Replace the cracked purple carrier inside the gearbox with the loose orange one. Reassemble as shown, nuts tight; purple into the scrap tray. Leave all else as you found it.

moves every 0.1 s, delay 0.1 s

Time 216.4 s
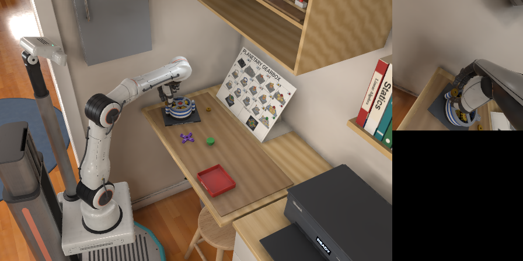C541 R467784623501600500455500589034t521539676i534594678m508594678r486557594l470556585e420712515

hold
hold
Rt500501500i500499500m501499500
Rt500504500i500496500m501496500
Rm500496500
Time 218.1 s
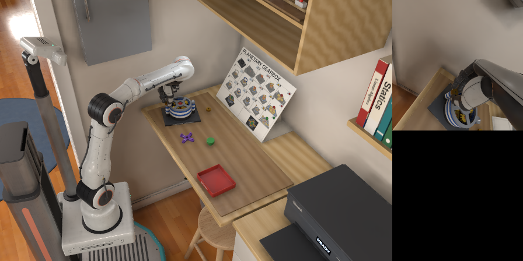C541 R467784623500600500455500589015t522546676i533584678m508583677r486557590l470556581e422713517

R499498499500534500500t501513496i499493497r500501496
R499498499501533499500t502515496i499492497m500494498r500501496l500501497
R500498499501531499500t503517495i499492497m500493497r500501496l500501497
R499498500501528499500t503517495i498492497r500501496l500501497
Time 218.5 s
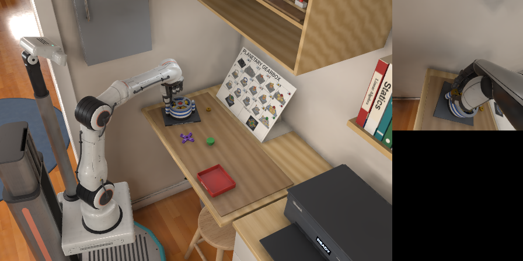C541 R467784622499600499502501600014t520547676i534583678m508583677r486558585l470557576e413710508

R499498500501526498500r500501496l500501497
R499498500501526498500r499501497
R499498500501525499500
R499498500500524499500t504517495r499502499l500501499
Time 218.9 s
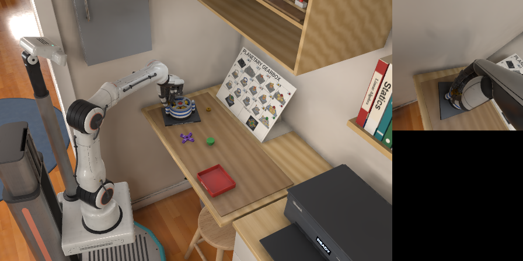C541 R467784622499600500542501591014t520547676i533583677m508583677r486559581l469559573e408709502

R499498500500526499500
R499498500500527499500
R499498500500527499500
R499498500500530499500
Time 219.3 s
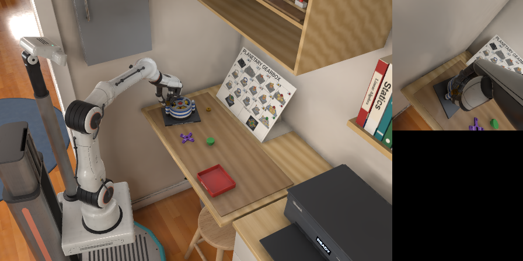C541 R467784622499600500574500567014t519547676i533583677m508583677r485560580l469560572e406708501

R500498500499534499500
R500498500499525499500
hold
hold
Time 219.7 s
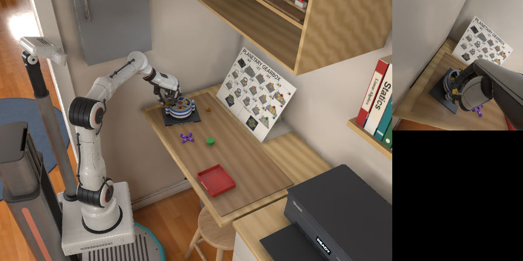C541 R467784622500600501594500533014t519547676i533583677m508583677r485560580l469560572e407709507

R500498500500500500500
hold
Rt503510497i499495498m500495498
Rt501502500i500499500m500499500
Rt500499500i500501500m500501500
Rt500499500i500502500m500502500
Rt500499500i500502500m500502500
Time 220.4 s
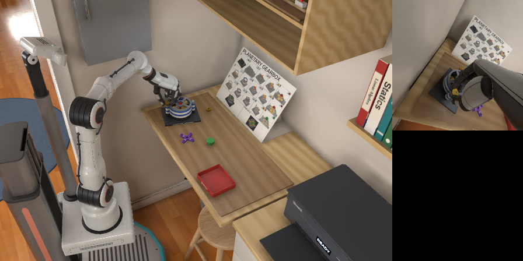C541 R467784622500600500594500533017t519546676i534584678m508584678r485560580l469560572e407709508

Rt500498500i500503500m500502500
Rt501493500i500507500m500509500r500499502l501498503
Rt502494500i500507500m500510500r500499505l500498504
Rt502496500i500506500m500507500r500499505l501497508
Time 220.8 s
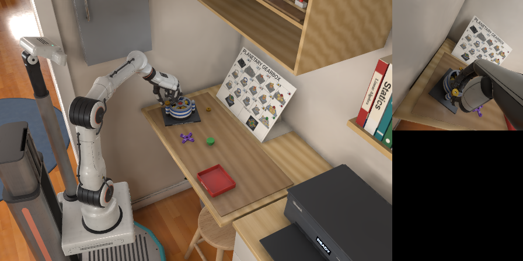C541 R467784623500600500594500533027t519541676i533589677m508590678r486559581l469558574e407709508

Rm501501500r500498509l500499505
R500499499500494500500t501500500r500499507
R500499499499479500500r500499507l501500502
R500499498499468500500r500500503l501500502
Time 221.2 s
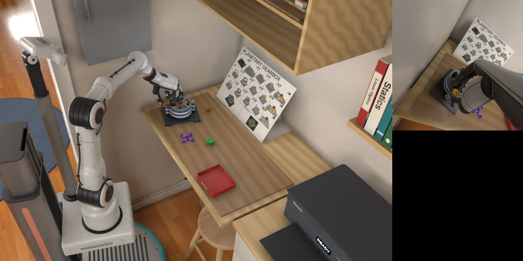C541 R467784623500600500591500541034t521539676i533593677m509594678r486557591l469557580e407709507

R500499498501467500500r500500502l501500502
R500499499502471500500r500500501l500500502
R501498499501474500500
R501498498501474501500l501499502
